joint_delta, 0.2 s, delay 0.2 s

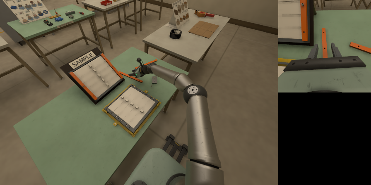R joints -24 81 59 56 -15 28 118, 472 682 59, -14 80 -59, 98 17 0, 44. Torso joints 529. Base. Camera -11 197 711, 45 38 -81, 64 -77 0

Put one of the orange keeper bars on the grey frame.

R480531498467502497482500 B500500500
